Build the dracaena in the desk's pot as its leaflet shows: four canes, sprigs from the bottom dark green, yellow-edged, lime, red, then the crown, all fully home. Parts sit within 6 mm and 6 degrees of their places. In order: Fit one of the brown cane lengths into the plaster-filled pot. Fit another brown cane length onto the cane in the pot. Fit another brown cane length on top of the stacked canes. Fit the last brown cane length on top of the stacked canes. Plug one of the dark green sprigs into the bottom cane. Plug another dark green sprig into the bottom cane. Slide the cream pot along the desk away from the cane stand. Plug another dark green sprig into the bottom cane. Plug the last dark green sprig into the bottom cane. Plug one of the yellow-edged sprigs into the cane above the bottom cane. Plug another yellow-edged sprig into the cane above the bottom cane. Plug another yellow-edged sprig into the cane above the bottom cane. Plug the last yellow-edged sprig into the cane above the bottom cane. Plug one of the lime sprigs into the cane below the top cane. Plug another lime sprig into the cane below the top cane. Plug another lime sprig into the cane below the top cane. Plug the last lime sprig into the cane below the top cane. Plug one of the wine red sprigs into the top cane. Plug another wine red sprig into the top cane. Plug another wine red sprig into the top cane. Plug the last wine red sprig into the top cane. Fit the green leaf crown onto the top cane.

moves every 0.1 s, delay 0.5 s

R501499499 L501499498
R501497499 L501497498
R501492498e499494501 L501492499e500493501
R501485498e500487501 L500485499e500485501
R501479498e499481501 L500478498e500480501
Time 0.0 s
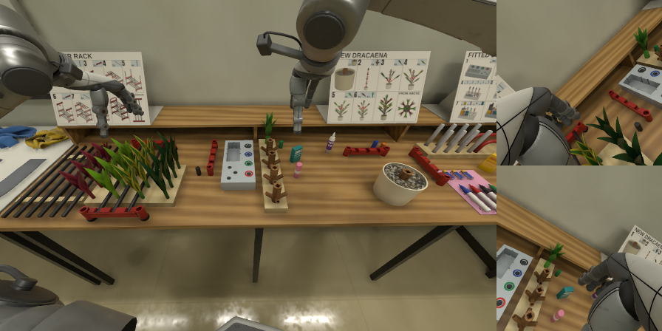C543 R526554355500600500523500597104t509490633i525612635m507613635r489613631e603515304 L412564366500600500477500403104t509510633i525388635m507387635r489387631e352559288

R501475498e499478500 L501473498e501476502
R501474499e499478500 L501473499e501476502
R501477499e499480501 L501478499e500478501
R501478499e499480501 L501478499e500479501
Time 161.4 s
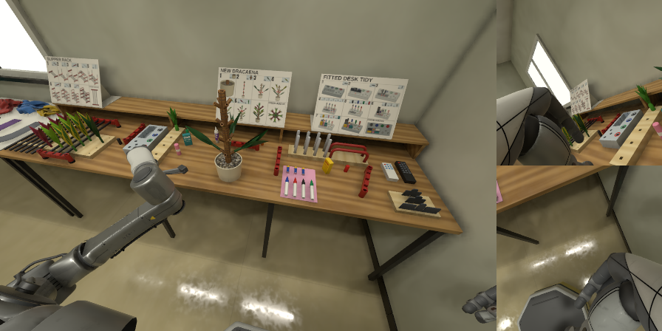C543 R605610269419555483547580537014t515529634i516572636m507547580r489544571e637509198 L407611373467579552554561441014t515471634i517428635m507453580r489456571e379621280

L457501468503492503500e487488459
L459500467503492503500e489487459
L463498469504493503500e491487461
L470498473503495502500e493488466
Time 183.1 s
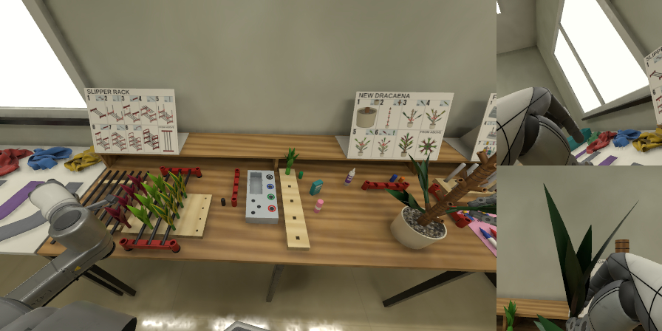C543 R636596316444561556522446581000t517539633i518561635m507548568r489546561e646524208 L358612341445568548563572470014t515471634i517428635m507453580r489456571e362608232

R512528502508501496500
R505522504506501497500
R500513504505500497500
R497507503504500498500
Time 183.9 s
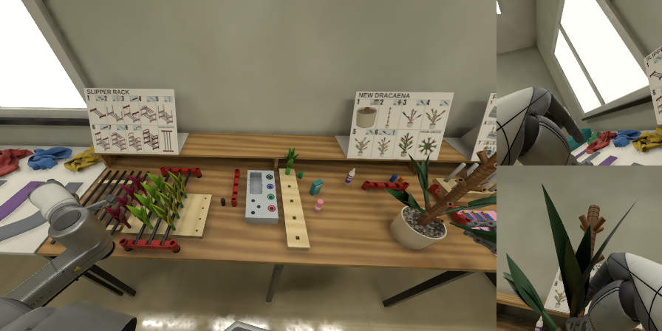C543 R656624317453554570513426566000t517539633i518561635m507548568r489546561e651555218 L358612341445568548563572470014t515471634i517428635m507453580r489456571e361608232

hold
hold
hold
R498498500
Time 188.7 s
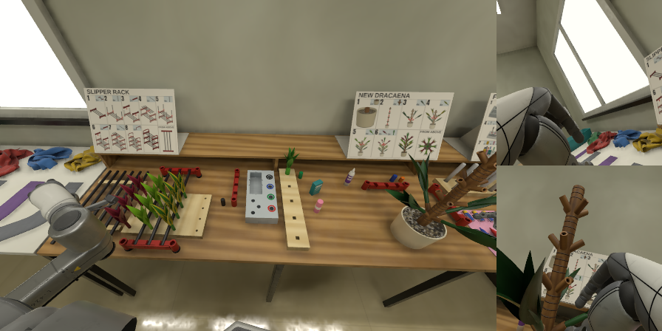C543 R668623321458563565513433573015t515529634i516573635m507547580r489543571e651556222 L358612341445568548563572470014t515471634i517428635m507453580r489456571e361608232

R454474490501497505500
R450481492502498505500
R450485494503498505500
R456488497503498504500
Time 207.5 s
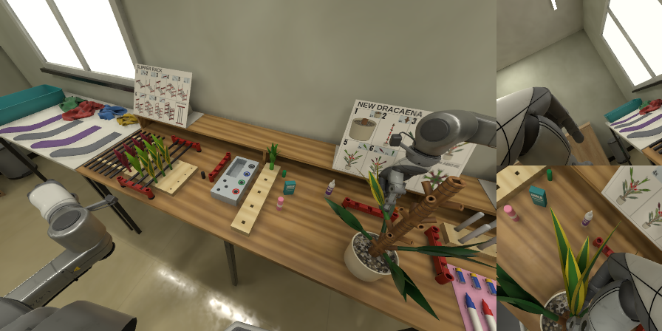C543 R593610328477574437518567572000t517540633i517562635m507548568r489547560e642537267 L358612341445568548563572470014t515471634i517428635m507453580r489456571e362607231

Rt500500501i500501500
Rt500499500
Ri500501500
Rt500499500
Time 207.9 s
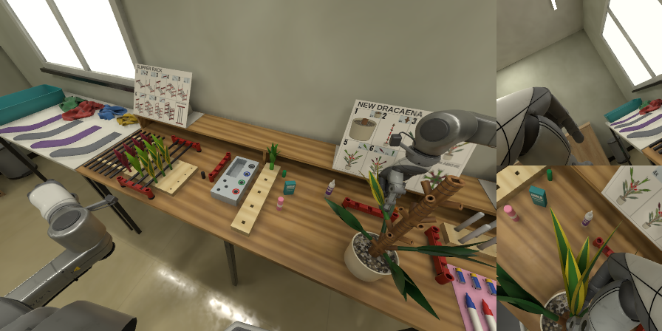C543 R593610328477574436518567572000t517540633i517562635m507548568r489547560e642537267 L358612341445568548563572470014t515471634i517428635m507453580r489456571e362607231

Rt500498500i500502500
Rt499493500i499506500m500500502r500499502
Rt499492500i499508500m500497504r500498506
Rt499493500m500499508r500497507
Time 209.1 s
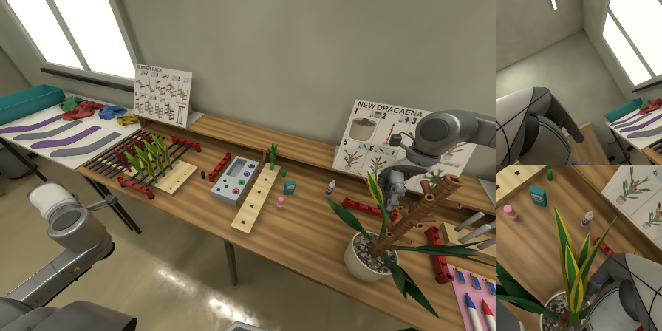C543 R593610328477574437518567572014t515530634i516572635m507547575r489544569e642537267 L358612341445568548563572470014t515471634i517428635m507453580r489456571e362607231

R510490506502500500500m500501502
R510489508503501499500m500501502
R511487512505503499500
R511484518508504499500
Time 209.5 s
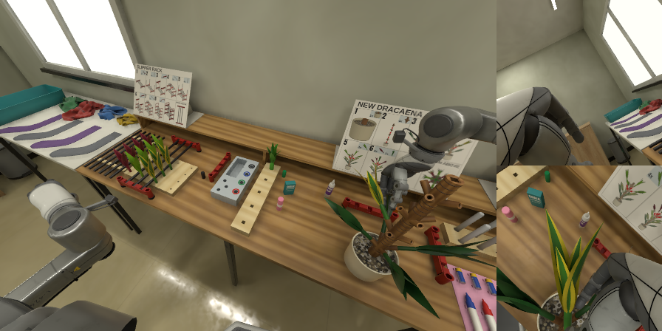C543 R596608330477574436518567572014t515529634i516572635m507546577r489544571e642537267 L358612341445568548563572470014t515471634i517428635m507453580r489456571e362607231

R511482524511505499500e499491499
R506480532513506500500
R501479539514508500500
R493481542515508500500
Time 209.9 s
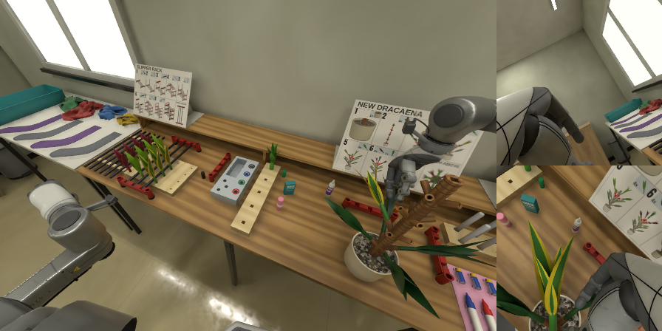C543 R600603333476575439518566573014t515529634i516572635m507547580r489544571e642535267 L358612341445568548563572470014t515471634i517428635m507453580r489456571e362607231

R485485543514508501500
R477489541513509501500
R470493539513509501500
R467496533513508501500
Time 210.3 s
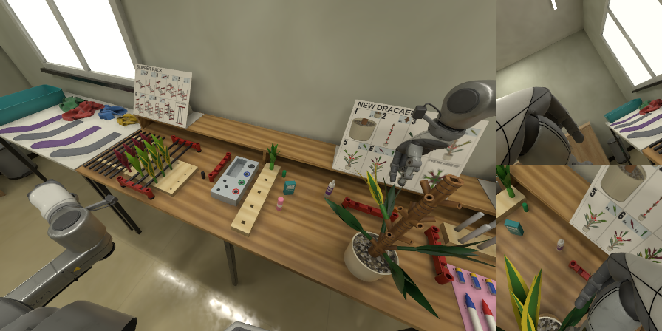C543 R604596345473583452525554580014t515529634i516572635m507547580r489544571e641532267 L358612341445568548563572470014t515471634i517428635m507453580r489456571e362607231

R467500527512507500500
R472502520510506500500e488498517
R478503515508506500500
R484503509506504500500
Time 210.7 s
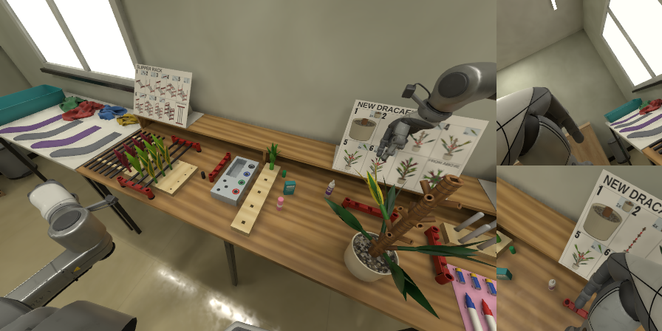C543 R599590364467591473535538586014t515529634i516572635m507547580r489544571e638532274 L358612341445568548563572470014t515471634i517428635m507453580r489456571e362607231

R490502505505503500500
R495500502
hold
hold
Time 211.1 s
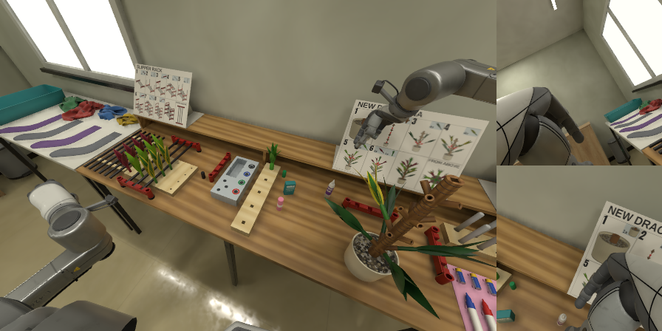C543 R586590378465593491543524587014t515529634i516572635m507547580r489544571e633531282 L358612341445568548563572470014t515471634i517428635m507453580r489456571e362607231

hold
hold
hold
R501500498
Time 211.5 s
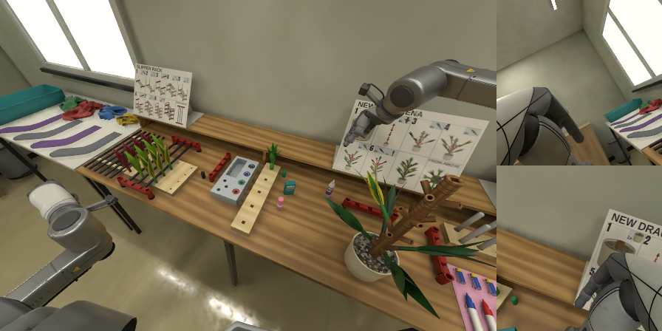C543 R581591381465594499548518586014t515529634i516572635m507547580r489544571e631531284 L358612341445568548563572470014t515471634i517428635m507453580r489456571e362607231

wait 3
B500502501
B501508506
B503518514
R497499500500500499500 B505530522
B507540529
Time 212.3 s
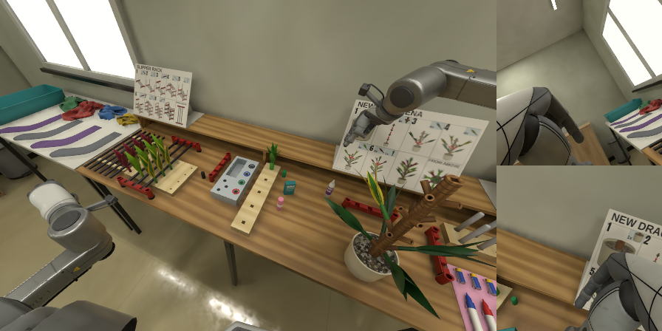C543 R581591381465594499548518586014t515529634i516572635m507547580r489544571e631531284 L358612341445568548563572470014t515471634i517428635m507453580r489456571e362607231

B508549535
B508556541
B509561545
B509564548
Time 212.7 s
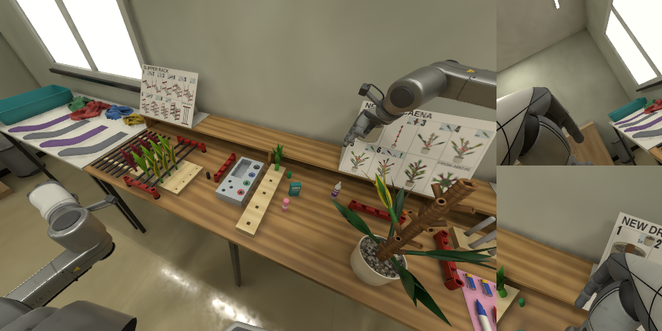C543 R581591381465594500548518586014t515529634i516572635m507547580r489544571e631531283 L358611341445568548562572470014t515471634i517428635m507453580r489456571e361607232

B509566549
B509565548
B509563546
B509559544
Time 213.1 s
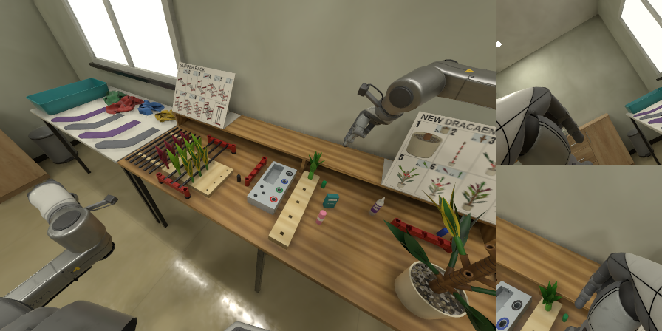C543 R581592381465594499548518586014t515529634i516572635m507547580r489544571e634531280 L358612341445568548563572470014t515471634i517428635m507453580r489456571e365607232

B508553539
B507545533
B505535526
B504525519
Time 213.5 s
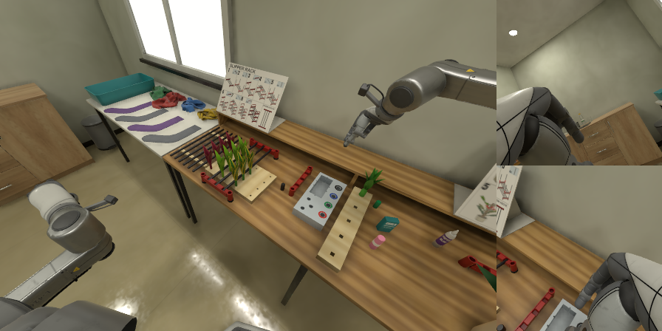C543 R581591381466594499548518586014t515529634i516572635m507547580r489544571e636531280 L358612341445568548563572470014t515471634i517428635m507453580r489456571e365607231

B502514511
hold
hold
hold
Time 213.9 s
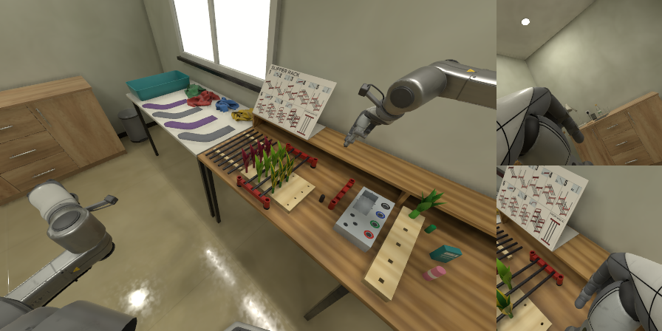C543 R582591381466594499548518586014t515529634i516572635m507547580r489544571e635531281 L359612340445569548563571470014t515471634i517428635m507453580r489456571e365607231

hold
hold
hold
hold
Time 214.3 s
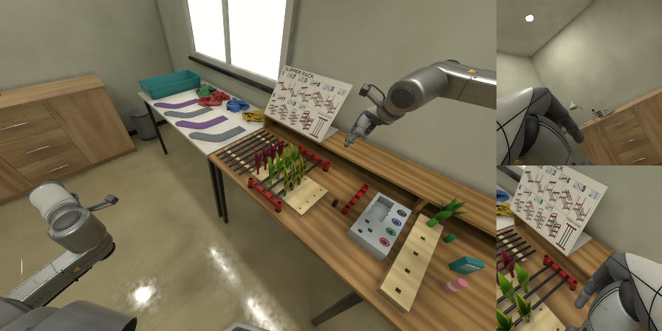C543 R582591381466594499548518586014t515529634i516572635m507547580r489544571e632531284 L359612341445568548563572470014t515471634i517428635m507453580r489456571e363607231

hold
R500505499501500500500
R497511500502501500500
R495520502503502501500
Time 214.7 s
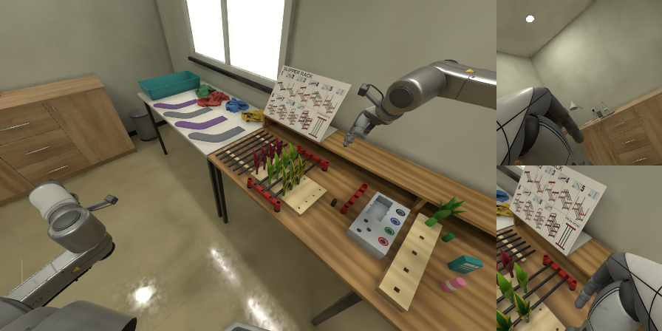C543 R581591381466594499548518586014t515529634i516572635m507547580r489544571e631531284 L358612341445568548563572470014t515471634i517428635m507453580r489456571e362607231

R494528503504502501500
R492538504504502501500
R490544506505503502500
R489548509506504502500
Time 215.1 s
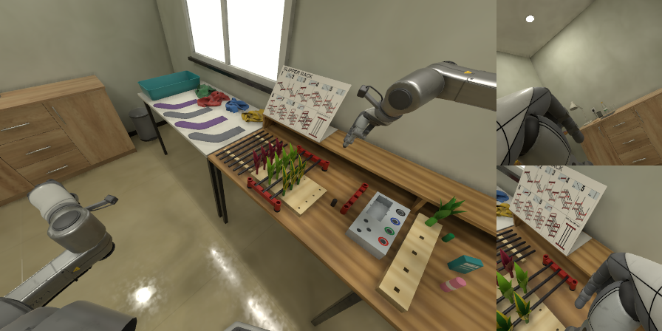C543 R581593381466594500548517586014t515529634i516572635m507547580r489544571e631531284 L358612341445568548563572470014t515471634i517428635m507453580r489456571e362607231

R490550510507504502500
R490549511507503502500
R489548512507503502500
R488546513507503502500
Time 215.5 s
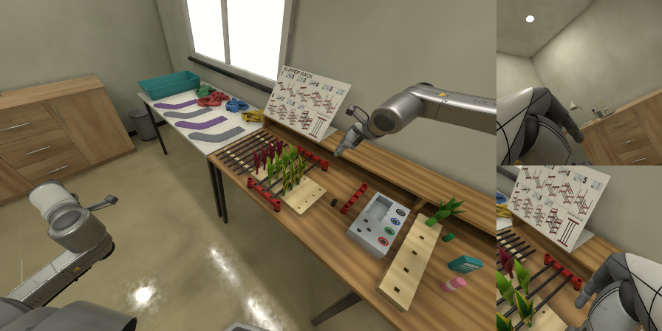C543 R577607384465593506550514585014t515529634i516572635m507547580r489544571e630537287 L358612341445568548563572470014t515471634i517428635m507453580r489456571e362607231

R486543513507503502500
R486536512506502501500
R487528510505502501500
R490519507504502501500
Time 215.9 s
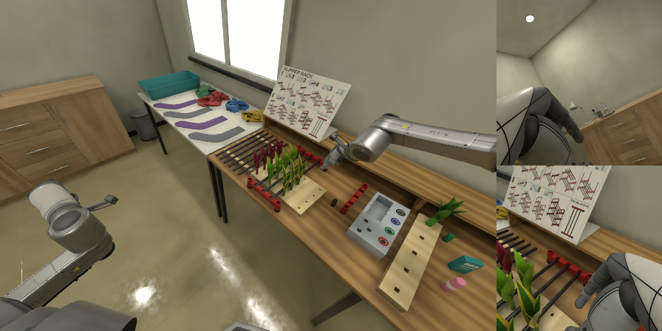C543 R573628389462591516554508584014t515529634i516572635m507547580r489544571e627549292 L358612341445568548563572470014t515471634i517428635m507453580r489456571e362607231

R494512504
R497505502
R499501499501500500500
hold
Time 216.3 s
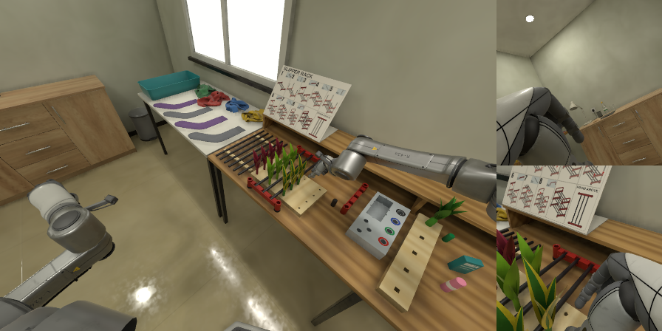C543 R567645395460589525556502583014t515529634i516572635m507547580r489544571e620563297 L358612341445568548563572470014t515471634i517428635m507453580r489456571e362607231

hold
R499504501t500501500i500499500
R496509502
R494512503t500504499i500496499m500500499r500500499
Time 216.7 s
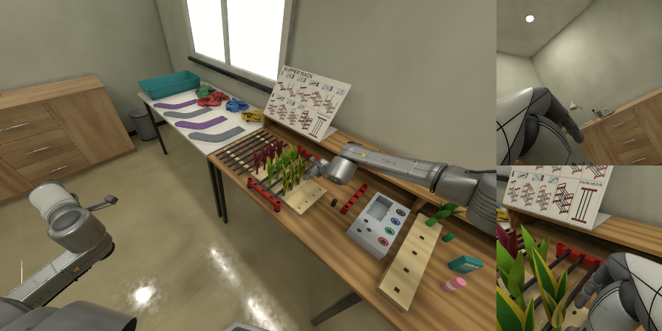C543 R564650397460588527557501582014t515529634i516572635m507547580r489544571e616569299 L358612341445568548563572470014t515471634i517428635m507453580r489456571e362607231

R494512503t500500501i500499500m500500501r500500501
R494513503t500499500m500500501r500500501
R495513503t500503500i500497500m500500499r500500499
R495512503501500500500t500501500i499500500m500500499r500500499
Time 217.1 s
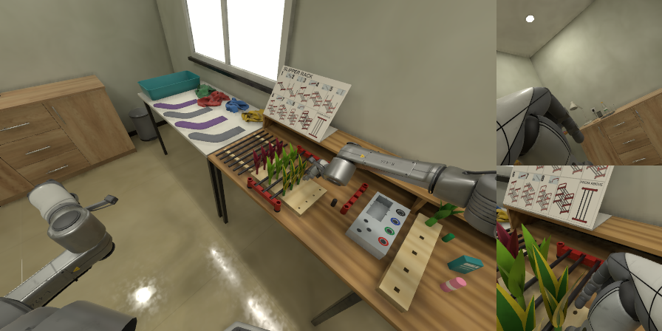C543 R564652398460587528557500582014t515530634i516572635m507547580r489544571e616570299 L358612341445568548563572470014t515471634i517428635m507453580r489456571e362607231

R496510502i500499500
R497505501t500504499i500496499
Rt500501500i500499500m500500501r500500501
R501499499t500502500i500499500
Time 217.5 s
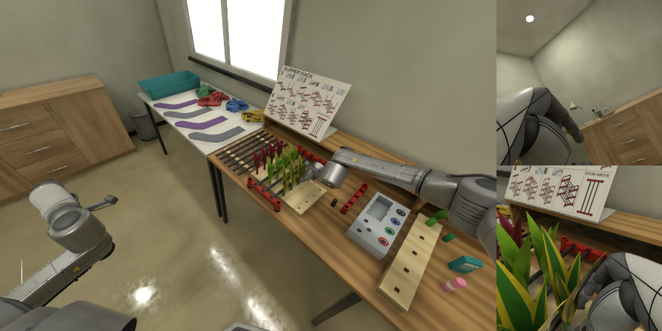C543 R561657400460587528557500582013t515530634i517571635m507547581r489544572e612574301 L358612341445568548563572470014t515471634i517428635m507453580r489456571e362607231

Rt500505499i501496499m500500499r500500499
Rt500501500i500499500m499500500r500500501
Rt500503501i500498501r500500501
Rt500501501i500499501m500500501r500500501
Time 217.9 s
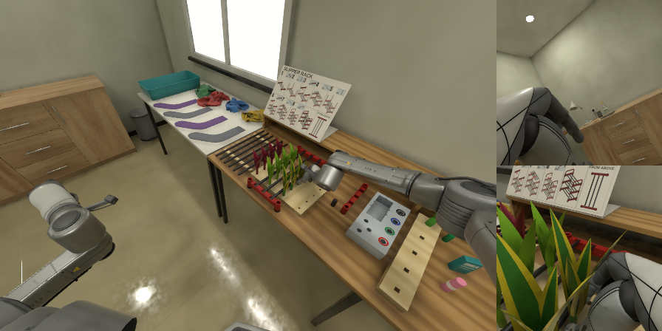C543 R559661401460587528557500582007t516534634i517568635m507547579r489544571e609577302 L358612341445568548563572470014t515471634i517428635m507453580r489456571e362607231

Rt500503500i500496500
Rt501505500i500495500
Ri500495500
Rt500502499i500498499r500500499
Rt500506497i501494497m500500498r500500498
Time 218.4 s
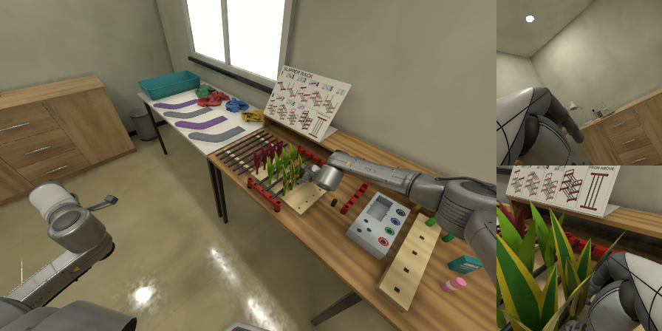C543 R559661401460587528557500582005t516536634i517567635m506547580r489543572e609577302 L358612341445568548563572470014t515471634i517428635m507453580r489456571e362607231

Rt501510496i502490496m500500496r500500497
Rt501511496r500500497
R500498499t501510497m500500497r500500497
R500494499t500510497m500500497r500500497
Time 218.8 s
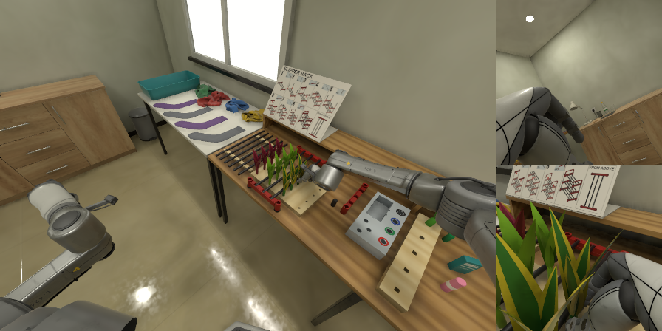C543 R559661401460587528557500582000t517539635i517563636m507547580r489544572e609577302 L358612341445568548563572470014t515471634i517428635m507453580r489456571e362607231

R501489499t500509497i501490497m500500497r500500497
R501486498t500509497m500500497r500500497
R501485498t500509497m500500497r500501497
R502485499t500509497m500500497r500501497
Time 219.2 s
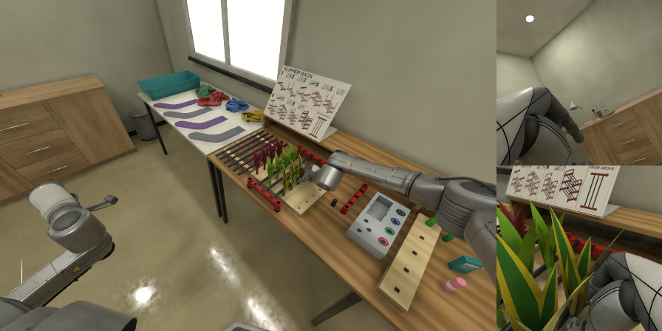C543 R559661401460587528557500582000t517540634i517562635m507547577r489544569e609577302 L358612341445568548563572470014t515471634i517428635m507453580r489456571e362607231

R504485501499501501500t500510497m500500497r500501497
R508481502499501502500t500510497m500500497r500501498
R510475502499501503500t500510497m500501497r500501498
R512467503498501504500t500509497r500502499e509477499
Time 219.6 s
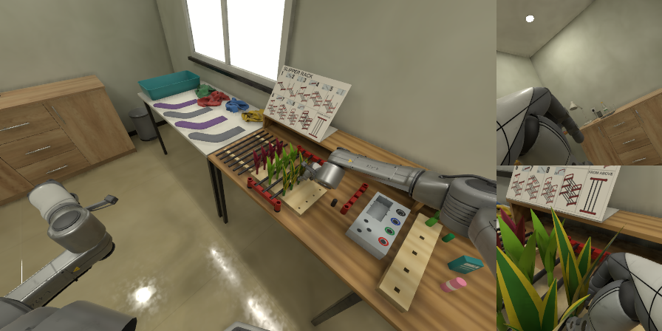C543 R559658401460587528557499582000t517540634i517562635m507547573r489544565e610575302 L358612341445568548563572470014t515471634i517428635m507453580r489456571e362607231

R514460504498502505500t500509497
R514454503498503506500t500509497
R512451502498504507500t500509497
R510448501498505508500t500509497
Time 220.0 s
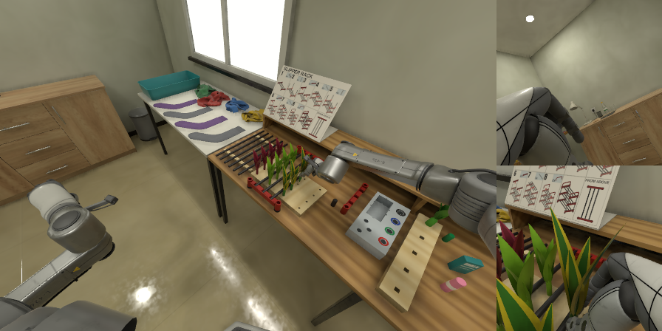C543 R561651402459587528558501581000t517540634i517561635m507547570r489545561e612571302 L358612341445568548563572470014t515471634i517428635m507453580r489456571e362607231

R508449500497506509500t500509497
R507448499497507509500t500509497
R505449498498508507500t500509497
R504448497498509506500t500509497
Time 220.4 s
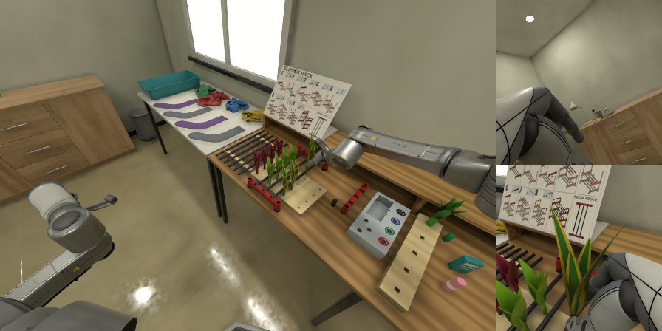C543 R566635403454585527560507579000t517540634i517561635m507548568r489547560e617560300 L358612341445568548563572470014t515471634i517428635m507453580r489456571e362607231

R503448497497509506500t500509497
R502450496496508505500t500509497
R503454495496508504500t500509497
R502461495497507503500t500509497
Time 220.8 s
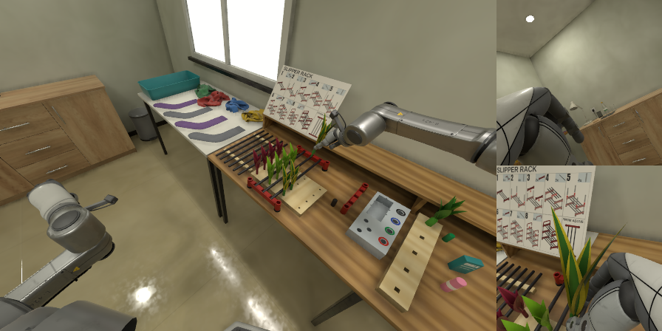C543 R569613404447580529566518573000t517540634i517561635m507548568r489547560e622550297 L358611341445568548563572470014t515471634i517428635m507453580r489456571e362607231

R501469496497505501500t500509497
R500478497498503501500t500509497
R500485497499502501500t500509497
R501492498t500509497
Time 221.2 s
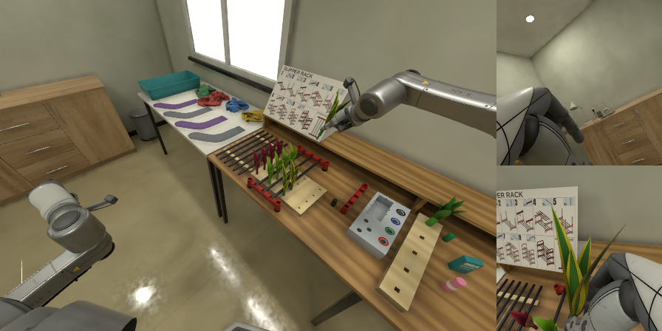C543 R570591403444576533573526563000t517540634i517561635m507548568r489547560e623540295 L358611341445568548563572470014t515471634i517428635m507453580r489456571e362607231

Rt500509497
Rt500509497
Rt500509497
Rt500509497
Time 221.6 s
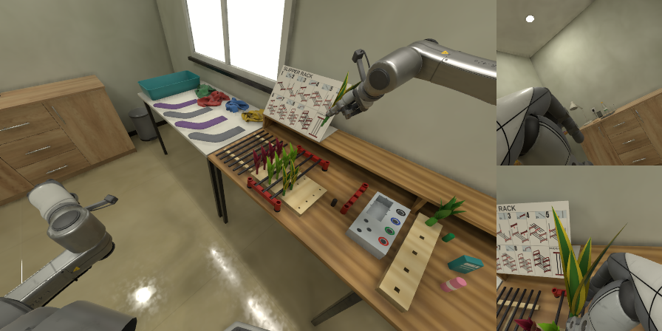C543 R571577402445576535577531555000t517540634i517561635m507548568r489547560e622533295 L358612341445568548563572470014t515471634i517428635m507453580r489456571e362607231

Rt500509497 B499496497
Rt500509497 B496489492
R503499497500500500500t500509497 B493480486
R505499496t500509497 B491472480
Rt500509497 B488465475
